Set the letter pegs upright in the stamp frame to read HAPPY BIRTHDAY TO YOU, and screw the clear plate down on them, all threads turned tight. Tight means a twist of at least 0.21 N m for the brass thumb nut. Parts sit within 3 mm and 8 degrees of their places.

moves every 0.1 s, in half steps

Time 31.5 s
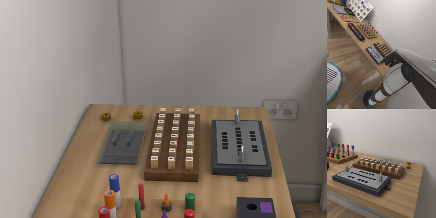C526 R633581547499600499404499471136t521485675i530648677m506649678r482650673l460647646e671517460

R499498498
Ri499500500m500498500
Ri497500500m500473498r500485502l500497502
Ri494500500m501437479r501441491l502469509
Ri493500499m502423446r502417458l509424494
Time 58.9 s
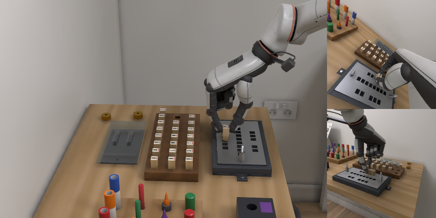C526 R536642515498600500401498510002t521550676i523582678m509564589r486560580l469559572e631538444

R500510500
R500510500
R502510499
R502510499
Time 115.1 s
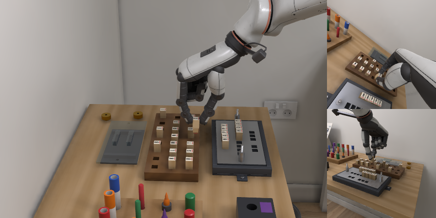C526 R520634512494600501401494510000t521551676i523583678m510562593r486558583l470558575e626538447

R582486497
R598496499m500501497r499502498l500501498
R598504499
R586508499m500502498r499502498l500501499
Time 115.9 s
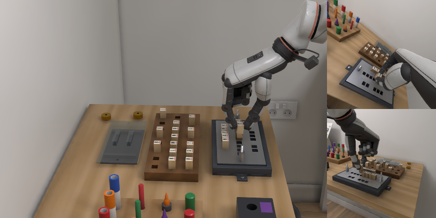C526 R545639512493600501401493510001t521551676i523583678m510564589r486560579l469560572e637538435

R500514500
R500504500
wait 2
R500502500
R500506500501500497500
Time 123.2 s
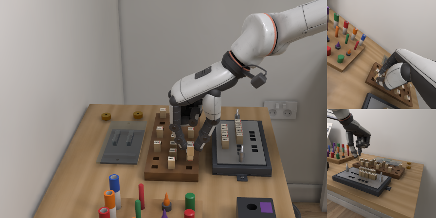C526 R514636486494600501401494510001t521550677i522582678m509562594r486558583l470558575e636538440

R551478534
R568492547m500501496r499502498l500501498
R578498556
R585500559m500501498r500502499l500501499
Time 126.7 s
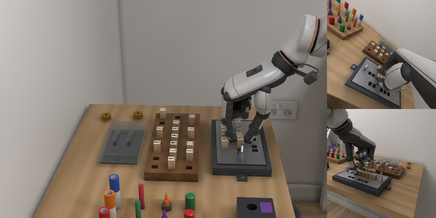C526 R545645508494600501401494510005t521548677i522584679m509564589r486560580l469560572e637538435

Rt500497500i499504500
Ri499504500
Ri499505500
hold
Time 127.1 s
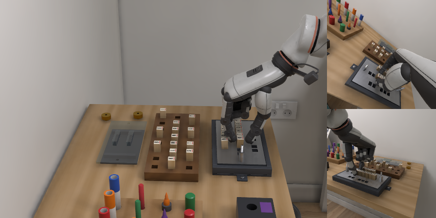C526 R545645508494600501401494510009t520545677i522586678m509564589r486560580l469560572e637538435

Ri499505500
R497500499
Ri499506501
Rr501500500l499500500
hold
R497492499i499507502
R498480501r499500500l501500500
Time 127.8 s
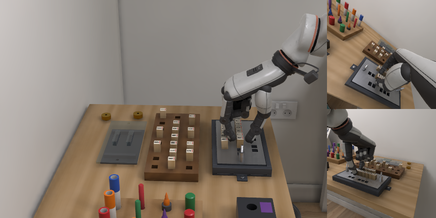C526 R545644508494600501401494510009t520545677i522588678m509564589r487560580l468560572e637538435

R495468503i499507502
R489458509
R474462523i500499500m500499503r500499502l501499502
R455474541t501500500i501495499m500500503r500498506l501498505
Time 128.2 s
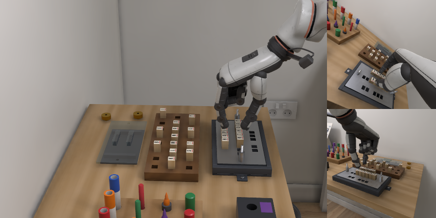C526 R542637510494600501401494510012t520545677i521593679m509563590r486560580l468559572e637538435

R438488556i501494499m500499509r500499505l501498504
R430496561m500499506r500498509l501498507
R426500563l500500505
R427500565m499498506r500499507l500500504
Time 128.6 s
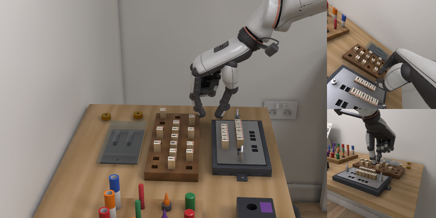C526 R525636525495600500401495509008t521545677i522588678m510562597r486557591l469557581e625538451

R427498565t500501500l500500502
R426498563l501500502
R426500563m500501503l501500502
R429500564l501499502
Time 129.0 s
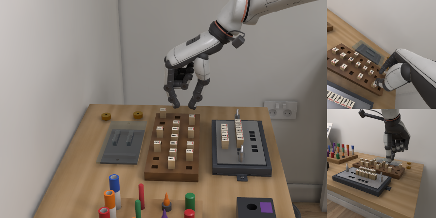C526 R509636539495600499401495509007t521546677i522588678m509561604r486557594l470557583e612543465

R432504562
R442514551m500501501
R459526537m500501501
R478536518
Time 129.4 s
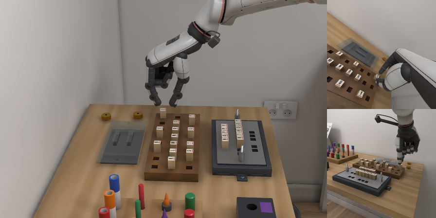C526 R499640549495600499401495509007t521546677i522588678m509562605r486557594l470556584e602551477

R493536504
R502530499
R502516499
R502506499
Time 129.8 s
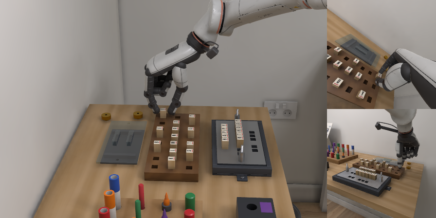C526 R498646550494600500401494510007t521546677i522587678m509562605r486557594l470556584e600552478

hold
hold
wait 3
R501496497
hold
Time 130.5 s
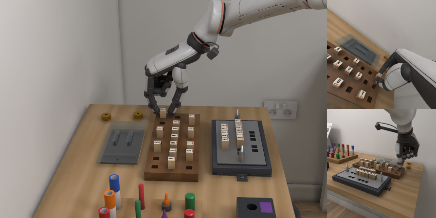C526 R498646550494600500401494510007t521546677i522587678m509562605r486557594l470556584e600552478

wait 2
Rt500506500i500495500
hold
Rt500506500i500494500
Rt500503499i500497499
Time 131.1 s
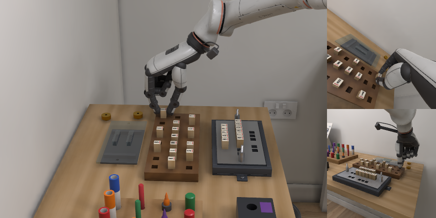C526 R498646550494600500401494510002t521550677i522584679m509562605r486557594l470556584e600552478

Rt500507497i501492497m500500498r500500498l500500499
Rt501512496i502488496m500499495r500500496l500500496
R502490499t501514496i502487496r500500496l501501496
R502478499m500500495r500500496l501501496
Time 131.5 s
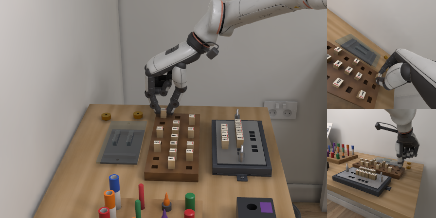C526 R498646550494600500401494510000t521551677i522583678m509562602r486557591l470556582e600552478

R503460498m500500495r500500496l501501497
R502446496r500500496l500501497
R511444487m500500496r500501496l500501497
R522458470m500500496r499501496l500501497
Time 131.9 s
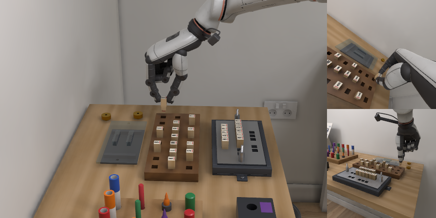C526 R499636549494600501401494510000t521551677i522583678m509562596r486557586l470558577e603550475

R537476452
R549488435m500500496r499501496l500501497
R559496424
R562498421m500501497r500502498l500501498
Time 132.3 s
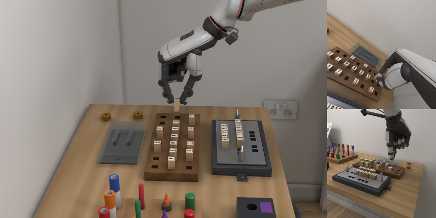C526 R508633536493600501401493510000t521551677i522583678m509562592r486558581l469559573e613543464

R562498421
R562498421m500502498r500502499
R565498421
R565498421
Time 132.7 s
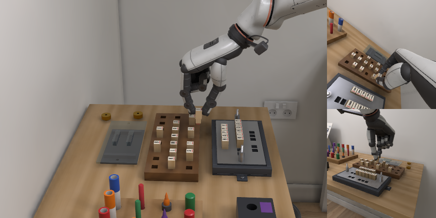C526 R522633519493600501401493510001t521551677i522583678m509564590r486560580l469560573e626538448

R565498426
R569500432
R570502450
R568504470
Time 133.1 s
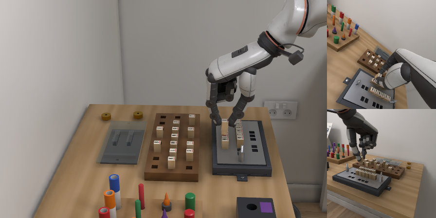C526 R535633506493600502401492510001t521551677i522583678m509564589r486560580l469560573e640538433

R553512487
R529526494
R511534498
R503530501498500497500
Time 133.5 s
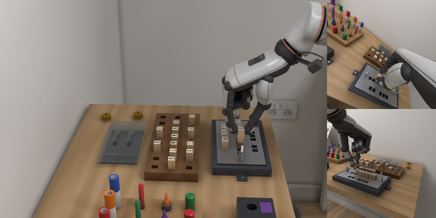C526 R544638503493600501401493510001t521551677i522583678m509564589r486560580l469560573e642539429

R501518502
R500508500
hold
hold
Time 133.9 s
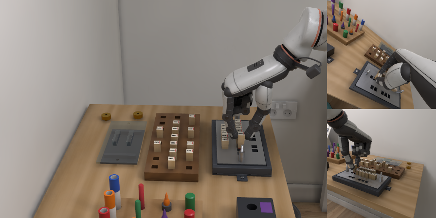C526 R544640503494600500401494510001t521551677i522583678m509564589r486560580l469560573e641539431

hold
hold
hold
R498500501
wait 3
R501502502
R501506502499502503500
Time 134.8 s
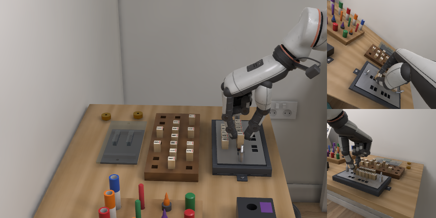C526 R544640503494600500401494510001t521551677i522583678m509564589r486560580l469560573e641539431

R503508501
R502510499
R500510500
R500510500
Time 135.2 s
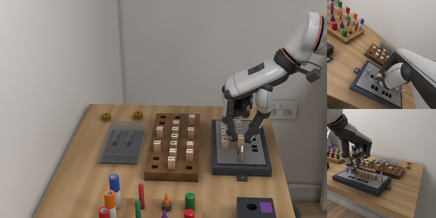C526 R544643503493600500401493511001t521551677i522583678m509564589r486560580l469560573e640539432

R500510500
R499510498
R499510498
R500510500
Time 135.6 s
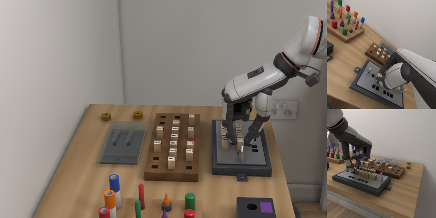C526 R544645503493600500401493511001t521551677i522583678m509564589r486560580l469560573e640538432

R500508500
hold
hold
Rt501510497i501491497r500501499
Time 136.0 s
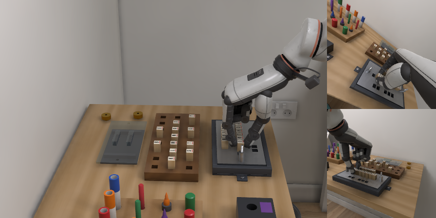C526 R544646504493600500401493511001t521551677i522583678m509564589r486560580l469560573e639538433

Rt500503499i500497499
Rt500499500i500501500r500499500
Rt500499500i500501500r500499500
Rt500498500i500502500
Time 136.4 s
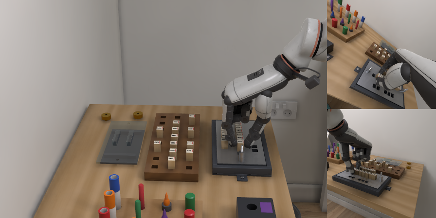C526 R544646504493600500401493511004t521549677i522584678m509564589r486560580l469560573e639538433

Rt500498500i499503500
Rt500497500i499504500
Ri499505500
Ri499506501
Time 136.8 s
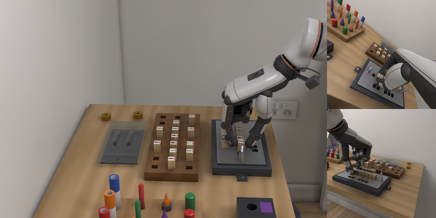C526 R544646503493600500401493511007t521547677i522584678m509564589r486560580l469560573e639538433

Ri499506501
Ri499507501
hold
Ri499507501
Ri499508502
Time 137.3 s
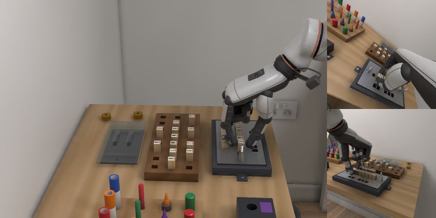C526 R545646503493600500401493511008t521546677i522585677m509564589r486560580l469560573e640538433

hold
R497496499i498509502
R497486499
R496474500
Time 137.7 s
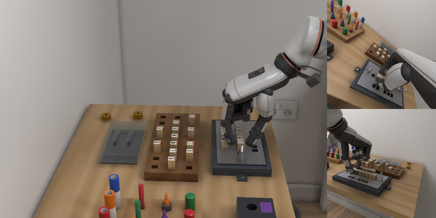C526 R545644503493600500401493511010t521546677i522589678m509564589r486560580l469560573e640538432

R491462501
R481456500i499505501
R456464501i500498500m500500502r500500502l500499501
R431478502i501494499m500497505r500499506l501497504
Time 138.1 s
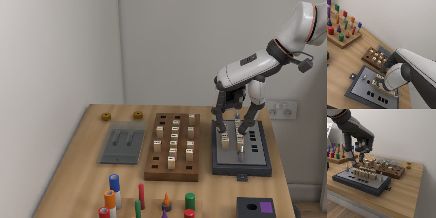C526 R538636504493600500401493511012t521546677i521593679m510564590r486559581l469559573e641538432

R413492503i501493499m500496508r500499505l502496505
R405498501m499500507r500498509l501498507
R402500501501498502500m499500505
R402498501m500500503r500499506l500500503
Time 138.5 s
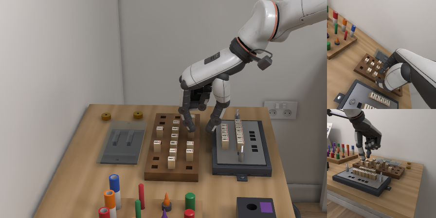C526 R520636504495600500401495510008t521546677i522588678m509562598r486557590l469556580e631538443

R402498503m500500503l500500502
R403502502m500500503r499500503l500500503
R414510501m500500503
R433520501502500503500m500500503r500500501l501500502
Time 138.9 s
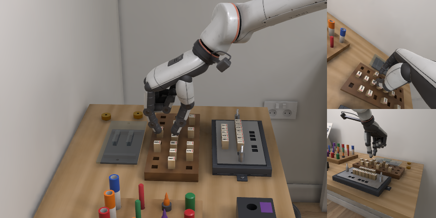C526 R498638505495600500401495510008t521546677i522588678m509561602r486557594l469556584e617540452

R461532500m500500503
R483538499m499501503
R497534499
R503524501
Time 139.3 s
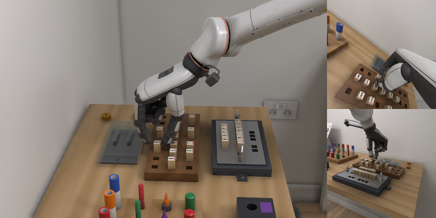C526 R494645505494600500401494510008t521546677i522588678m509562605r486557594l470556584e611541456

R503512501
hold
R502500499500500500500
Ri501500500
R502498499
hold
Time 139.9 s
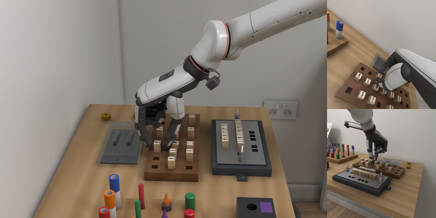C526 R494646505494600500401494510007t521546677i523587678m508562605r486557594l470556584e611542456

Rt501502500i500498500
Rt500506500i500495500
Ri500495500
Rt500505500i500494500
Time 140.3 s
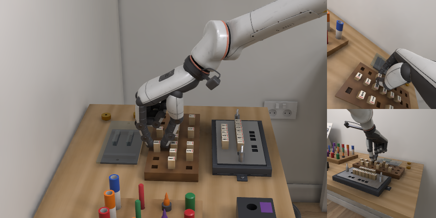C526 R494646505494600500401494510002t521550677i523584679m508562605r486557594l470556584e611542456

Rt501503499i500496499
Rt501508497i501492497m500500497r500500497l500500498
Rt501513495i501488495m501500495r500500496l501500496
R500488500r500500496
